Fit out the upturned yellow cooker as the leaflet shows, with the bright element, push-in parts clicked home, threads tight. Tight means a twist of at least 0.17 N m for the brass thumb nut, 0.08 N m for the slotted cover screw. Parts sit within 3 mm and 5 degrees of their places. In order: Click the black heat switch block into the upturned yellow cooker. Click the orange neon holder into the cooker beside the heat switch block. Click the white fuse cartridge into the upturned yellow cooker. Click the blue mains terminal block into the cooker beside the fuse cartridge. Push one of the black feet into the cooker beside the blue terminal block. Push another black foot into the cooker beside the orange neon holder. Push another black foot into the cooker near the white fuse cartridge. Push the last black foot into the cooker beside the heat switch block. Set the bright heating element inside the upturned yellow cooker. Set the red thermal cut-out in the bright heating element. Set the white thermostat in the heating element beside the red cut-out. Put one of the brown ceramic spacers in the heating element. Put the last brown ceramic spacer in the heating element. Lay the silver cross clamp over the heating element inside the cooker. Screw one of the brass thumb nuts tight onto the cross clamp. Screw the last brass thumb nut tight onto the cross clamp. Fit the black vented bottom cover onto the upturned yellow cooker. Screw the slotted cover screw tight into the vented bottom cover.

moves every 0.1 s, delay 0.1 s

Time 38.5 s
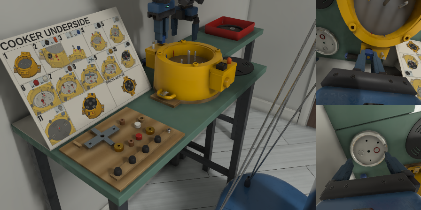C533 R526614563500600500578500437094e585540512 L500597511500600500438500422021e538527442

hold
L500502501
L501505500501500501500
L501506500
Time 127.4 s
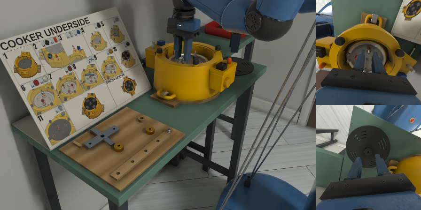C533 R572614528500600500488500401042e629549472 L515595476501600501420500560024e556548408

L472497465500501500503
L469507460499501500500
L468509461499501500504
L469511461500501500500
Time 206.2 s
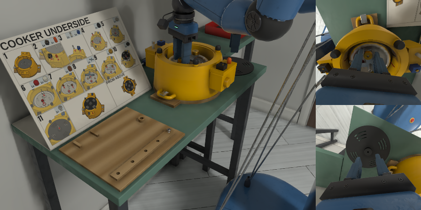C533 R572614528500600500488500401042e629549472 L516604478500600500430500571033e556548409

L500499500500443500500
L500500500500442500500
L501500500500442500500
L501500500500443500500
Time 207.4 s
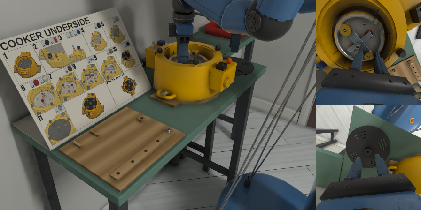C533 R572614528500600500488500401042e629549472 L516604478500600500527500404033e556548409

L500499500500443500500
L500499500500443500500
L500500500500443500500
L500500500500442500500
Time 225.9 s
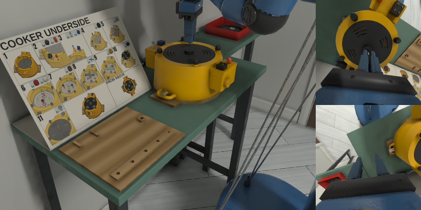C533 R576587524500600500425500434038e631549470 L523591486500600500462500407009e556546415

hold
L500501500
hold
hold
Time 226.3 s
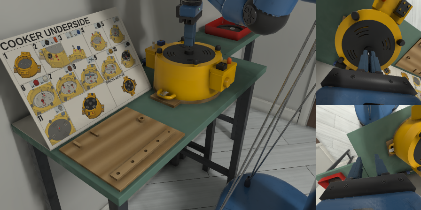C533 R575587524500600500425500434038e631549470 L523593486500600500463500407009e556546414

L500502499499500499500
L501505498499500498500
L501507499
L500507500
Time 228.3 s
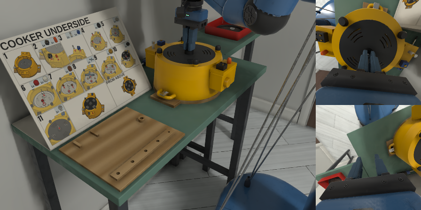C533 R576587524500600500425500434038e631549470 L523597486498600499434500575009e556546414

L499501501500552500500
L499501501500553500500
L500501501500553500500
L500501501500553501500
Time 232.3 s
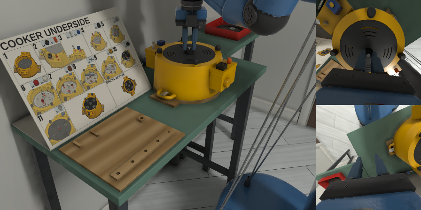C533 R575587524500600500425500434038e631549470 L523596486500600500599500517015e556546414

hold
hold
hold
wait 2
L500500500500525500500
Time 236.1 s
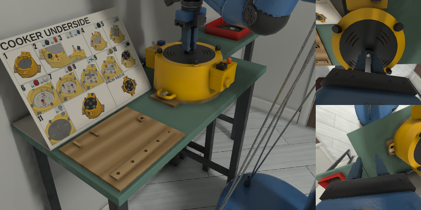C533 R575587524500600500425500434038e631549470 L523597486500600500577500564019e556546414

L500498500500453500500
L500498500500444500500
L500499500500442500500
L500500500500442500500
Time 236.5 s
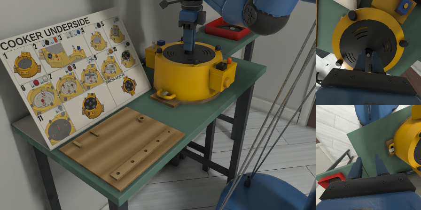C533 R576587524500600500425500434038e631549470 L523596486500600500507500600019e556546414

L501500500500442500500
L501500500500442500500
L500499500500442500500
L500499500500442500500
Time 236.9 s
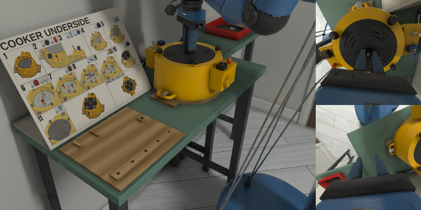C533 R576587524500600500425500434038e631549470 L523596486500600500435500576019e556546414

L500500500500442500500
L500500500500442500500
L500500499500442500500
L500500500500442500500
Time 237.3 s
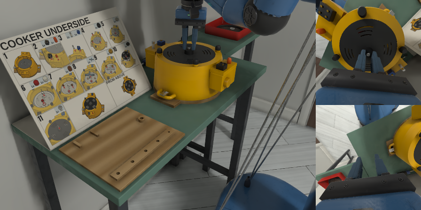C533 R575587524500600500425500434038e631549470 L523596486499600500401499486019e556546414

L500500500500443500500
L500499500500443500500
L500499500500442500500
L500500500500442500500
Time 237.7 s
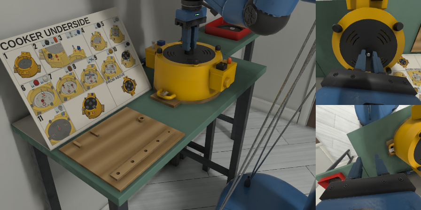C533 R576587524500600500425500434038e631549470 L523596486499600500439500421019e556546414

L500500500500442500500
L500500500501442500500
L500500500501442500500
L500500499500442500500
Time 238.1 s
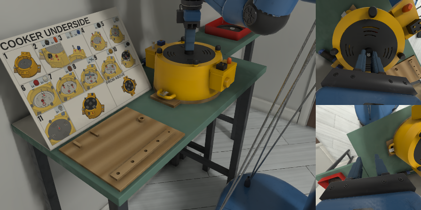C533 R576587524500600500425500434038e631549470 L523596486500600500534500406019e556546414

L500499500500442500500
L500500500500442500500
L501501500500442500500
L500501500500442500500
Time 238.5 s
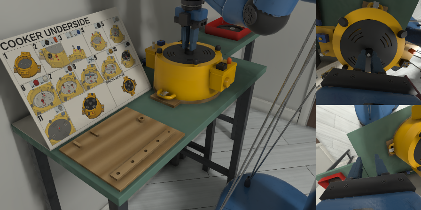C533 R575587524500600500425500434038e631549470 L523596486500600500594500467019e556546414

L500501500500446500481
L500500500500467500500
L500500500500489500500
hold
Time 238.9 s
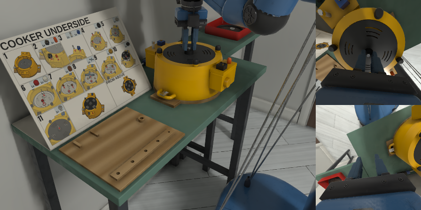C533 R575587524500600500425500434038e631549470 L523597486500600500598500518019e556546414

hold
hold
hold
hold
L500499500500524500500
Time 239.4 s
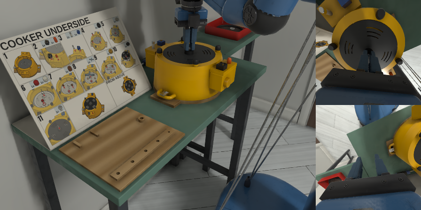C533 R576587524500600500425500434038e631549470 L523597486500600500598500518010e556546414

L500500500500549500500
L500500500501557500500
L500500500501558500500
L500500500500558500500
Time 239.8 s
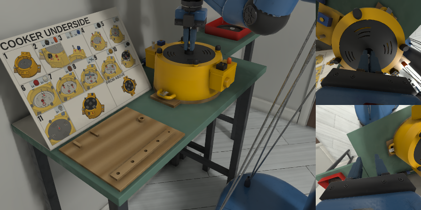C533 R576587524500600500425500434038e631549470 L523597486500600500587500450010e556546414

L500500500500558500500
L500500500500558500500
L499500500500558500500
L499500500500558500500
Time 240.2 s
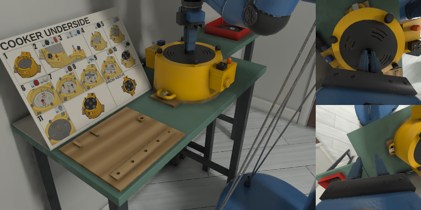C533 R576587524500600500425500434038e631549470 L523597486500600500516500401010e556546414

L499500500500558500500
L499500500500558500500
L499500501500558500500
L499500501500558500500
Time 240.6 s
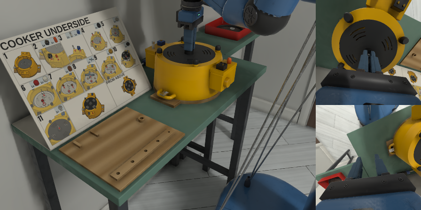C533 R576587524500600500425500434038e631549470 L523597486500600500433500425010e556546414

L500500501500558500500
L500500501500558500500
L500500501500558500500
L500500501501558500500
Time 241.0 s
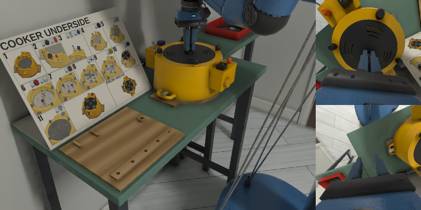C533 R575587524500600500425500434038e631549470 L523597486500600500400500505010e556546414

L500500501501558500500
L500500501500558500500
L500500501500558500500
L500500501500558500500
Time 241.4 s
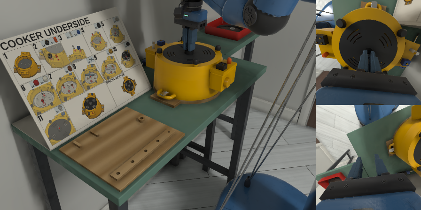C533 R575587524500600500425500434038e631549470 L523597486500600500441500581010e556546414

L501500501500558500500
L501500500500558500500
L501500500500558500500
L501500500500558500500
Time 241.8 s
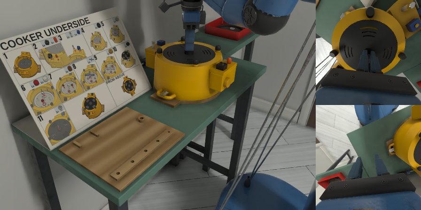C533 R575587524500600500425500434038e631549470 L523597486500600500525500597010e556546414

L501500500500554500510
L501500500500533500500
L501500500500511500500
hold
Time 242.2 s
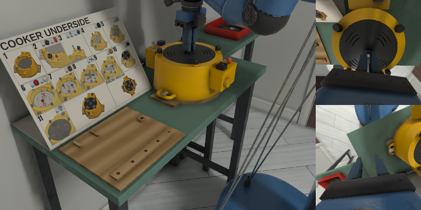C533 R575587524500600500425500434038e631549470 L523597486499600500577501564020e556546414

L500499500500496500500
L499499500500475500500
L499498500500453500500
L500498500500444500500
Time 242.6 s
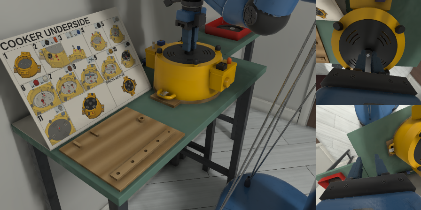C533 R576587524500600500425500434038e631549470 L523597486499600500558501581020e556546414

L500499500501443500500
L500499500501442500500
L500499499500442500500
L500499500500442500500
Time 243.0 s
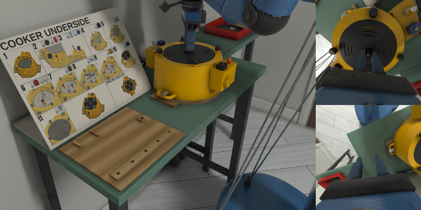C533 R576587524500600500425500434038e631549470 L523596486500600500474500597020e556546414

L500500500500442500500
L500500500500442500500
L500500500500442500500
L501499500500442500500
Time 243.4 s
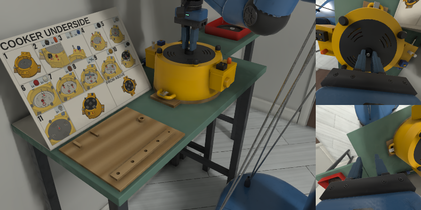C533 R575587524500600500425500434038e631549470 L523596486499600500409499541020e556546414

L501499500500442500500
L500500500500442500500
L500500500500442500500
L500500500500442500500
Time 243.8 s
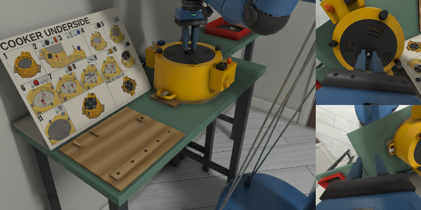C533 R576587524500600500425500434038e631549470 L523596486499600500411499455020e556546414

L500500500501442500500
L500500499501442500500
L500500499500442500500
L500499500500442500500
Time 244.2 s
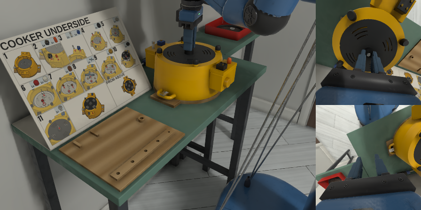C533 R576587524500600500425500434038e631549470 L523596486499600500490500400020e556546414

L500499500500443500500
L500500500500442500500
L500500500500442500500
L500500500501442500500
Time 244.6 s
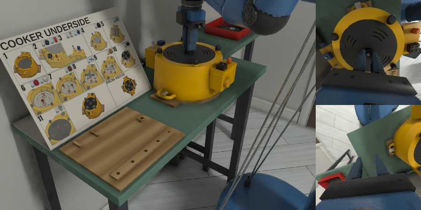C533 R576587524500600500425500434038e631549470 L523596486500600500563500422020e556546414

L500501500501442500500
L500501500500442500500
L500500500500446500481
L500500500500467500500
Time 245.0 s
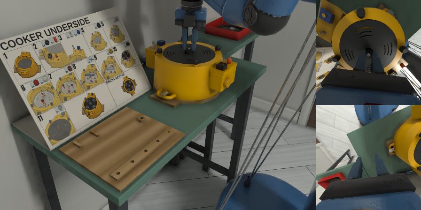C533 R576587524500600500425500434038e631549470 L523596486500600500600500499020e556546414

L500500500500489500500
L500500500
hold
hold
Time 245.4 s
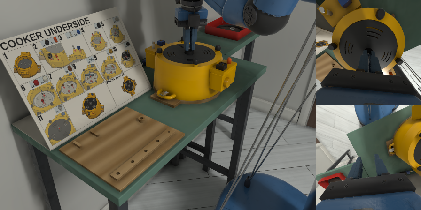C533 R576587524500600500425500434038e631549470 L523596486500600500598500518009e556546414

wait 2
L500500500500524500500
L500500500500549500500
L500500500500557500500
L500500500500558500500
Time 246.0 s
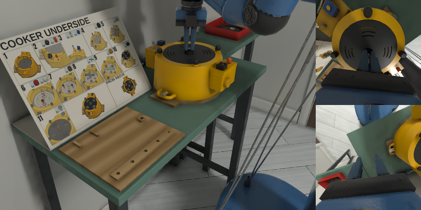C533 R576587524500600500425500434038e631549470 L523596486500600500596500471009e556546414

L500500500500558500500
L500500500500558500500
L500500500500558500500
L500500500500558500500
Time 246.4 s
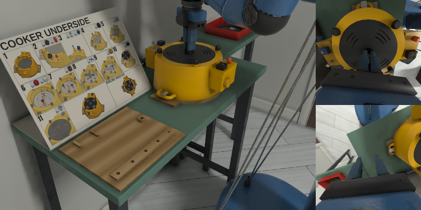C533 R576587524500600500425500434038e631549470 L523597486500600500537500407009e556546414

L499500500500558500500
L499500500500558500500
L499500500500558500500
L500500500500558500500
